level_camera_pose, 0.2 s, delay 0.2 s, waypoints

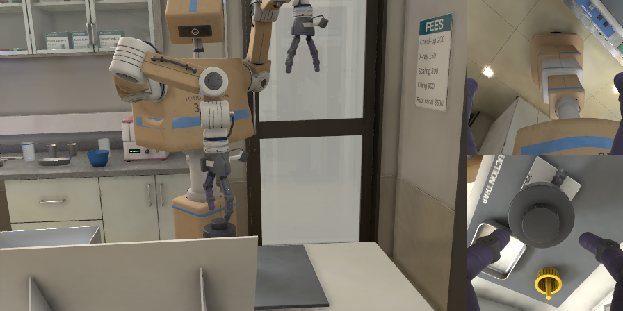R -48 337 966, 0 100 0, 48 0 -87, 66, tips 0 -42 146, 0 41 146. L 215 2 1294, 1 100 -2, -71 0 -71, 126, tips 0 75 146, 0 -74 147. Base. Camera 496, -1 20 98, 100 3 0
R488584492500600500548500413066t500500500i500500500 L554500573501600498429500429126t500500500i500500500 B500500500

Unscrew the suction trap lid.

R488589493500600500550500413050t500509500i500491500 L554500574
